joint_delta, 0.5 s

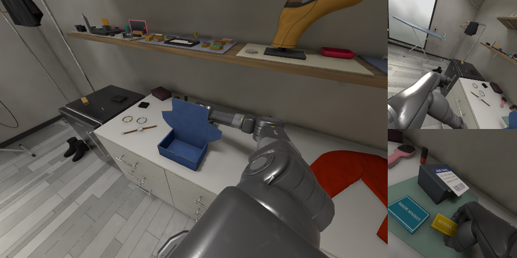R joints 30 65 -41 77 33 -62 88, 472 -599 803, 13 5 -99, 37 -93 0, 22, tips 15 21 124, 15 72 125, 6 44 71, -10 40 63, -21 39 57. L joints 22 35 5 134 54 -79 79, 445 186 1111, 30 -83 -48, -93 -36 3, 96, tips 15 12 123, 21 -106 124, 4 -106 125, -13 -107 122, -28 -104 102. Torso joints 316. Base. Head -46 43. Camera 61 -61 1412, 50 -53 -69, -71 -70 2

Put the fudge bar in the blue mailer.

R505554520552572459454485t501512498i501486497m500500495r500501495l500500497 B500500500
